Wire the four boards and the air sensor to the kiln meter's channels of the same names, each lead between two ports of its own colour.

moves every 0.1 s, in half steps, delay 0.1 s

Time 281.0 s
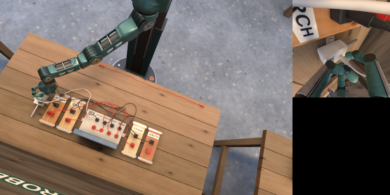C572 R380785323442565451450424459034t500529605i520512648m480512648e462732377

Ri496498503m504498503
Rt500500502i497498502m503498502
hold
hold
hold
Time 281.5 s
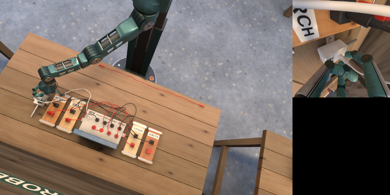C572 R380785323442565451450424459030t500529607i517510652m483510652e462731377

hold
hold
R509484509
R522464519
R534444531497500503500
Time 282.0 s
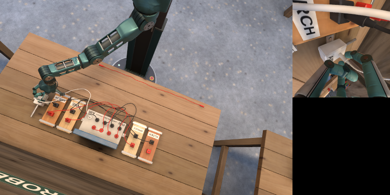C572 R382782325442565451450424458029t500529607i517510652m483510652e464736378

R542432537495502506500
R551434532487504514500
R559442525479508521500
R568452520473510525500
R594462506471508520500
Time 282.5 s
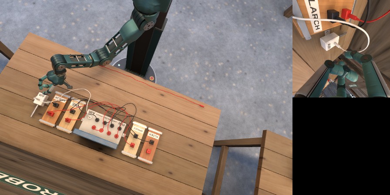C572 R396765333431549446460413472029t500529607i517510652m483510652e478755387

R621472491472504513500
R634482482473500505500
R635490478475498497500
R634494476476496491500
R633498473476494489500
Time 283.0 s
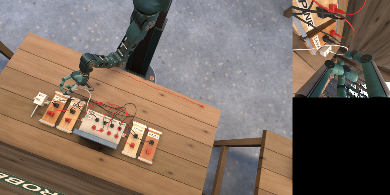C572 R427760329429534438463407492029t500529607i517510652m483510652e497768392

R632500470478492486500
R633500469482490483500
R632500470482488481500
R632500470483486479500
R631502470485486475500
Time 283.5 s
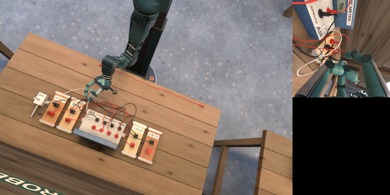C572 R466759321440532426448415506029t500529607i517510652m483510652e517775400

R631502470486484474500
R632500470487482472500
R632500470488482468500
R631500470491482467500
R631500470492482465500
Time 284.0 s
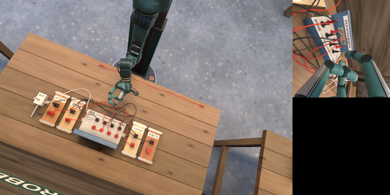C572 R501760313460536416427432505029t500529607i517510652m483510652e525776404

R631500468494482464500
R631502468498482462500
R631500468500484461500
R631500468503484460500
R631500468506486459500
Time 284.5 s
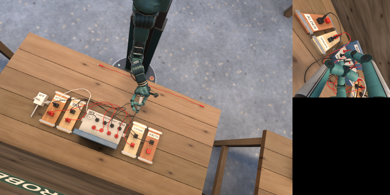C572 R533760306483543411410457496029t500529607i517510652m483510652e527776402

R631500468508488458500
R631500468511488457500
R631500468516490457500
R633500469520492456500
R634500471522492457500
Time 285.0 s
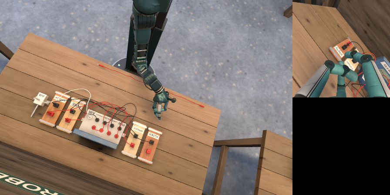C572 R572760297512555417401499485029t500529607i517510652m483510652e534772389

R634504476526494457500
R633508479530494459500
R633510488532496460500
R632516499535496463500
R626526518538498465500
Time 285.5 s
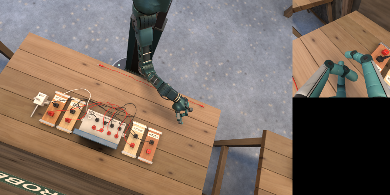C572 R608763294537567435409538486029t500529607i517510652m483510652e545767379

R614536539538500465500
R593548567537500467500
R571560590538502469500
R555566600539502472500
R551566600538502474500
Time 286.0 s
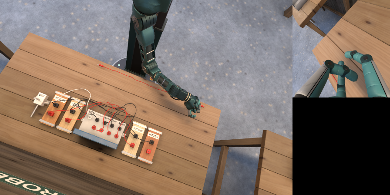C572 R630775311555572457422562504029t500529607i517510652m483510652e549768384

R545560584533502480500
R537550568528500487500
R527536547522500490500
R518524533514500493500
R510512518508500497500
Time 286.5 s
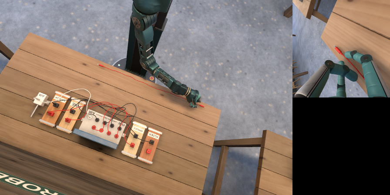C572 R640788330565572476432570522029t500529607i517510652m483510652e546772394

hold
hold
hold
hold
hold
Ri497498500m503498500
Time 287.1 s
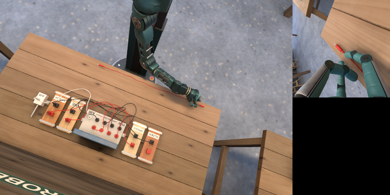C572 R641789331566572477432570524029t500529607i517510652m483510652e546772395

hold
hold
hold
hold
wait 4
R517508492
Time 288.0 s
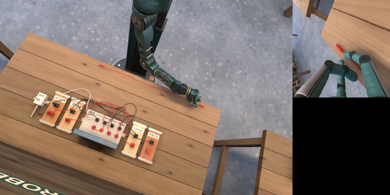C572 R641789331566572477432570524025t500529607i514508652m486508652e546772395

R532516484499500502500
R533520485
R525520489
R513518495
R503516499
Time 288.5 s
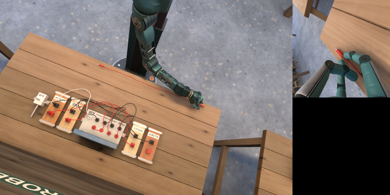C572 R647793328565572477432569523025t500529607i514508652m486508652e551770392

R500510500
Ri500500501m500500501
R500508500i501501502m499501502
Ri502501502m498501502
Ri492496499m509495498
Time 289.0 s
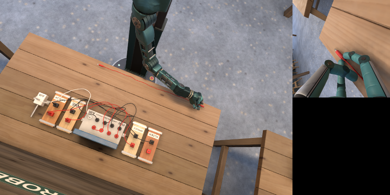C572 R648794328566572477432570523022t500529607i512507652m488507652e551770391

Ri482490488m518490488
Ri484490489m516490489
Ri487494491m513493491
Ri489494493m512494492
Ri489495493
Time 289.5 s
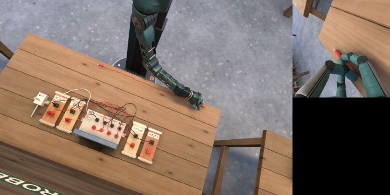C572 R648795328566572477432569523016t500529607i508505650m492505650e551770391

Ri489495493
hold
hold
hold
hold
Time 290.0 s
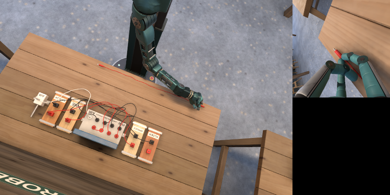C572 R648795328565572477432569523016t500529607i508505650m492505650e551770391

R500498500
R500486500e499484502
R500466500e499466502
R500450500e500456500
R499446502e500458500
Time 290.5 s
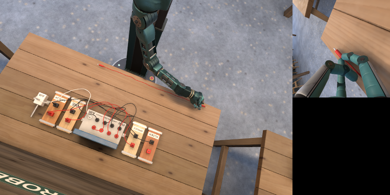C572 R648790328565572477432569523016t500529607i509505650m492505650e551767391

R500454500e500458500
R500462500e499458502
R500474500e499462502
hold
hold
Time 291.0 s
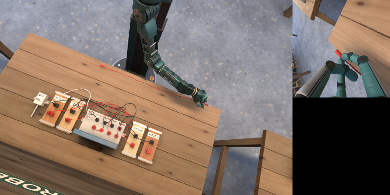C572 R648780328565572477432569523016t500529607i509505650m492505650e551755391

hold
hold
hold
R497480497497500501500
R494458495491500500500
R485442489474496504500
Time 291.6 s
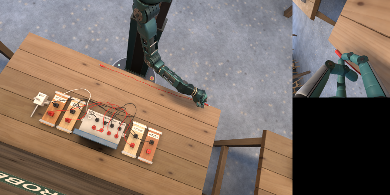C572 R648777328565572476432569522016t500529607i509505650m492505650e551755391

R474440484459494508500
R461440471448494513500
R449444461443496520500
R442454454442498526500
R437466449444498531500
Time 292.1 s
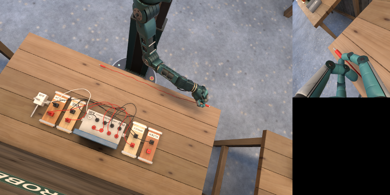C572 R638762320558564450423563490016t500529607i509505650m492505650e547757393

R434474448447498535500
R435480446448498538500
R435486446449498540500
R435488446452498542500
R433488445455498545500
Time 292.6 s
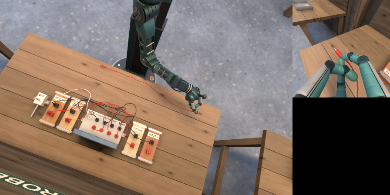C572 R620756305540549423409523467016t500529607i509505650m492505650e544757392

R433486445457496546500
R433488445459494547500
R433488445461494551500
R432488442462494553500
R430486442464492554500
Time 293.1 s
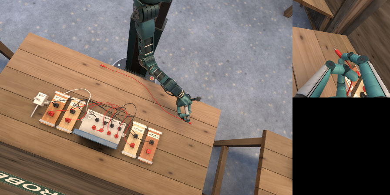C572 R601752290527531409413468463016t500529607i509505650m492505650e541756388

R428486441471490555500
R426486440472490556500
R424484436475488559500
R420484435480486559500
R415484430486484560500
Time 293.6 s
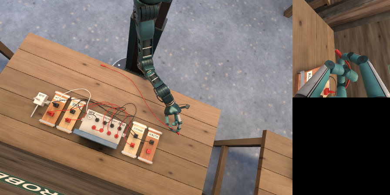C572 R582748274525519405446421471016t500529607i509505650m492505650e539753378

R413484427490482561500
R408486423498480561500
R408492423508480559500
R416512429522476552500
R433536441535476543500
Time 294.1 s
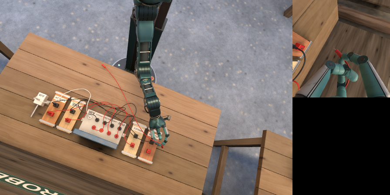C572 R558746254529532410500406467016t500529607i509505650m492505650e533739356

R459558464540476532500
R486576487538480522500
R500586500525488512500
R503584503
R501568503
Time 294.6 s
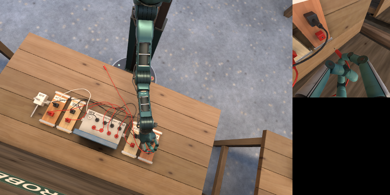C572 R551765248534562429527421444016t500529607i509505650m492505650e532726344

R499546502
R500522500
hold
hold
R500500500
